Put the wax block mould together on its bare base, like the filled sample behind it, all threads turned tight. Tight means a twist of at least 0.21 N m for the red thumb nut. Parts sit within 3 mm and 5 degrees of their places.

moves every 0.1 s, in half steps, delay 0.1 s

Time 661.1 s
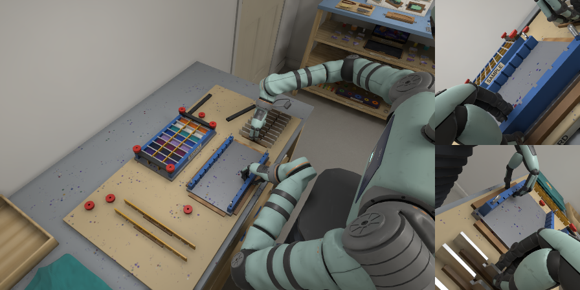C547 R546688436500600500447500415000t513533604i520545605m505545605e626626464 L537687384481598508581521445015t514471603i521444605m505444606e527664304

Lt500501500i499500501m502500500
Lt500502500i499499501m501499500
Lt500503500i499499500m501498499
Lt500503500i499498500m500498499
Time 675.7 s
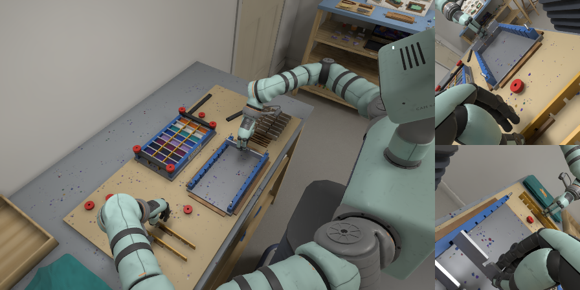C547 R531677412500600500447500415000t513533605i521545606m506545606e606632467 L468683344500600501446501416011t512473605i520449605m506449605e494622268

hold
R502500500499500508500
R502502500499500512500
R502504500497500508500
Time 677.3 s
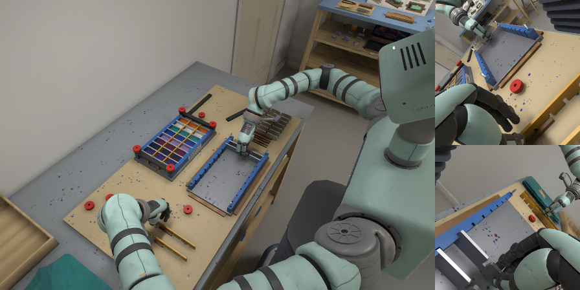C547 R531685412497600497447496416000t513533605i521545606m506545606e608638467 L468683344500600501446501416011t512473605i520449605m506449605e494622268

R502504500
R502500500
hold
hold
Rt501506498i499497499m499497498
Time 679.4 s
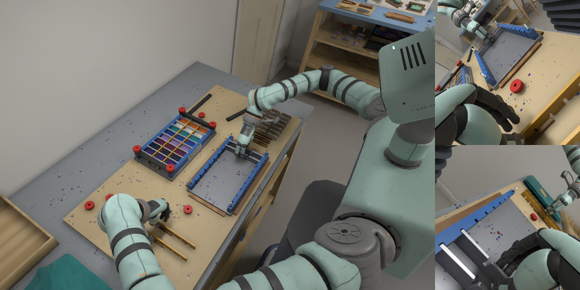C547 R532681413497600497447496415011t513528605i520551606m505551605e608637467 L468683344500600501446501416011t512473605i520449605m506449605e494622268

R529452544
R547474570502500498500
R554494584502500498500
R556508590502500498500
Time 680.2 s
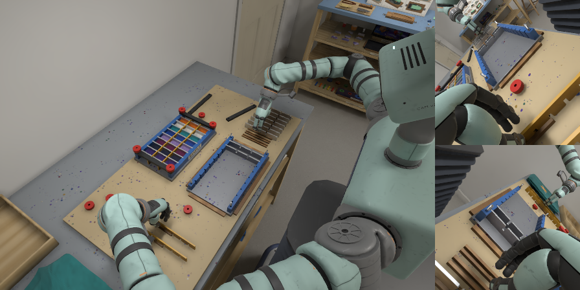C547 R551680444499600499446498416011t513528605i520551606m505551605e633628471 L468683344500600501446501416011t512473605i520449605m506449605e494622268

R515516521
hold
hold
hold
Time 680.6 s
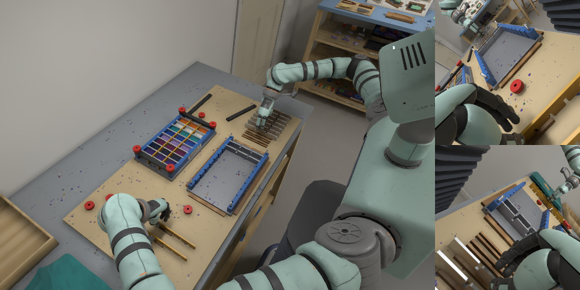C547 R552683447500600500447499415011t513528605i520551606m505551605e635629471 L468683344500600501446501416011t512473605i520449605m506449605e494622268

hold
R500510498
R500522496
R502522498
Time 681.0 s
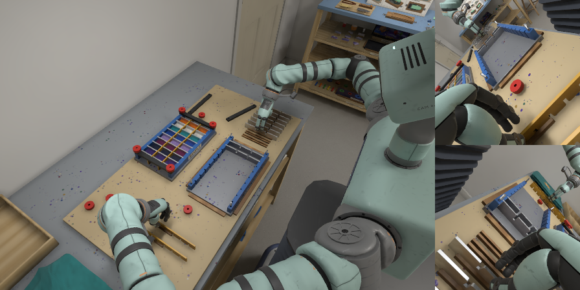C547 R552686447500600500447500416011t513528605i520551606m505551605e634630471 L468683344500600501446501416011t512473605i520449605m506449605e494622268

R502516498
R502508498
hold
hold
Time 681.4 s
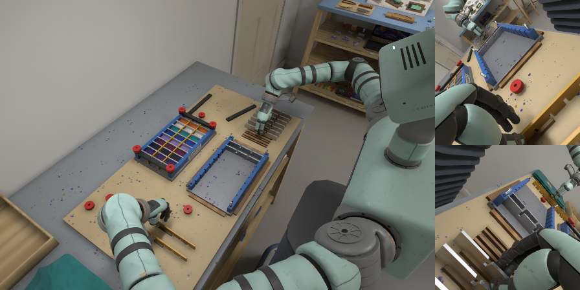C547 R552688446500600500447500415011t513528605i520551606m505551605e634632471 L468683344500600501446501416011t512473605i520449605m506449605e494622268

Rt500504499i500496499m500498500
Rt500506499i500494499m500495500
Rt500506500i500494500
Ri500496500m500495500
Rt500499500i500501500m500495500
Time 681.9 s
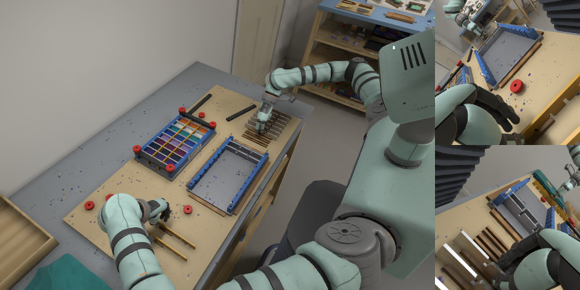C547 R552688447500600500447500415002t513532605i520546606m505547605e634632471 L468683344500600501446501416011t512473605i520449605m506449605e494622268

Rt500503499i500498499m500499499
Rt500508498i499496499m500499499
Rt501512496i499494498m500497498
Rt501512496i499494498m500496498
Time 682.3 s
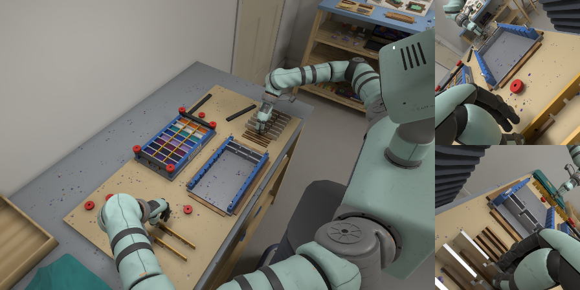C547 R552688447500600500447500415000t513533605i520546606m505546605e634632471 L468683344500600501446501416011t512473605i520449605m506449605e494622268

Ri499493498m500495498
Rm499495497
hold
hold
R502490500
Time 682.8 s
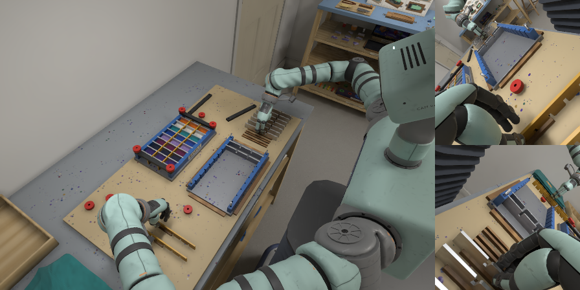C547 R552688447500600500447500416000t513533605i521545606m505546605e634632471 L468683344500600501446501416011t512473605i520449605m506449605e494622268

R500478498
R498454494
R493434483e488466503
R479430462
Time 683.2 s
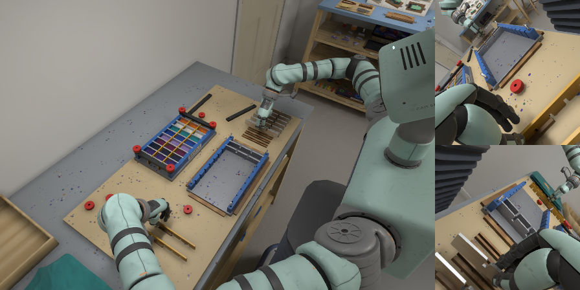C547 R551677444500600500446500416000t513533605i521545606m505546605e634627471 L468683344500600501446501416011t512473605i520449605m506449605e494622268

R466440439
R457464423
R450484416
R448494414500498500500
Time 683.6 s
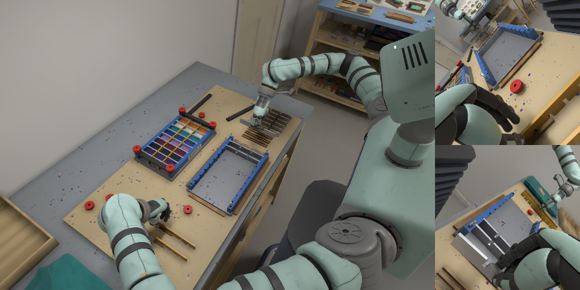C547 R542671430500600500447500415000t513533605i521545606m505546605e622626471 L468683344500600501446501416011t512473605i520449605m506449605e494622268

R450496412
R452500412
R456504419i498493497m500496499
R466522439
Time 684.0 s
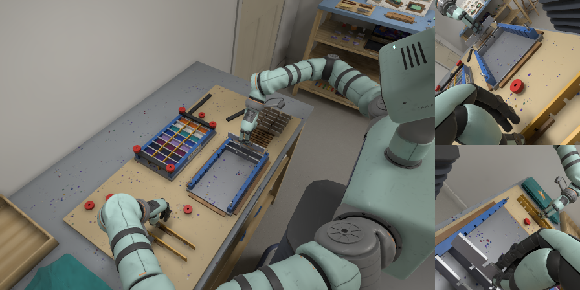C547 R530672411501600500447501415000t513533605i521545606m505546605e604629467 L468683344500600501446501416011t512473605i520449605m506449605e494622268

R482538465
R495528486
hold
hold
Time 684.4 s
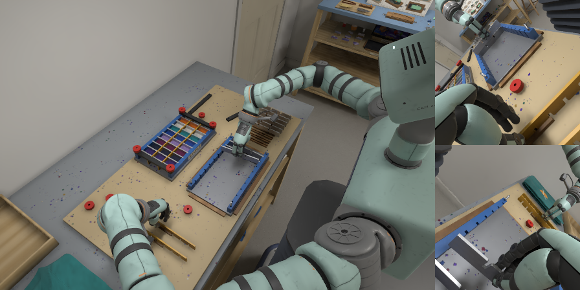C547 R527678406500600500447500415000t513533605i520544605m505547606e600634465 L468683344500600501446501416011t512473605i520449605m506449605e494622268

hold
R502498500498506504500
R502500502495514508500
R504500502493516508500t502511496m500494497
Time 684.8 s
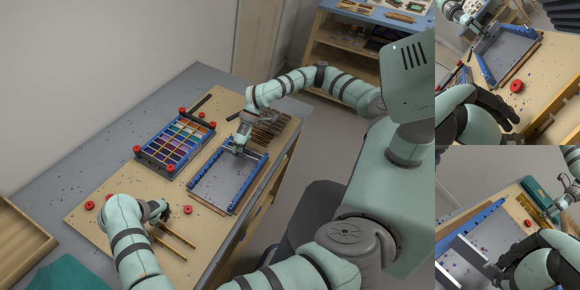C547 R527678406497600498442497419000t513533605i520544605m505547606e602634466 L468683344500600501446501416011t512473605i520449605m506449605e494622268

R506498502493514508500
R504498500499508508500
R502496498503502508500
R502500500
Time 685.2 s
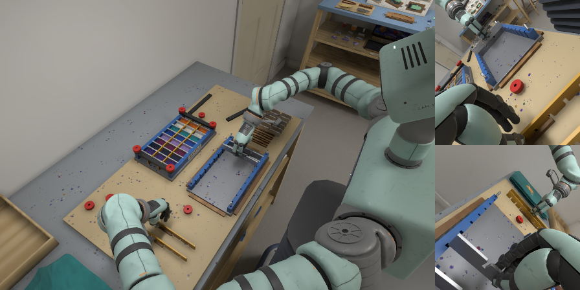C547 R527678406491600498438493422000t513533605i520544605m506546605e605636467 L468683344500600501446501416011t512473605i520449605m506449605e494622268

R504504500
R504504498
R504502498
R504504498498500498500
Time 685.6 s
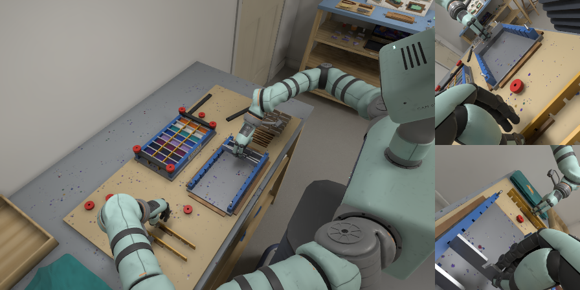C547 R528679406491600498438493422000t513533605i520544605m506546605e605637466 L468683344500600501446501416011t512473605i520449605m506449605e494622268

R502506500496500496500
R502502500498500496500
hold
hold
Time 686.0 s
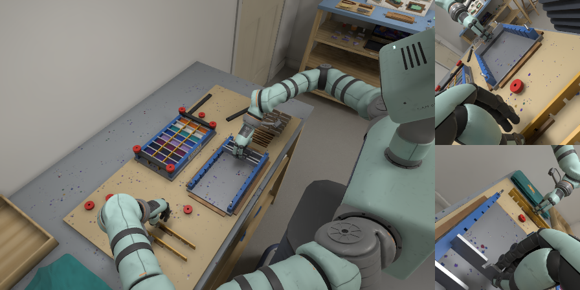C547 R528681406494600497438493422000t513533605i520544605m506546605e605637466 L468683344500600501446501416011t512473605i520449605m506449605e494622268

R500510500500500498500t503512496
R500520500498498496500
R502518500
R502514502500500498500
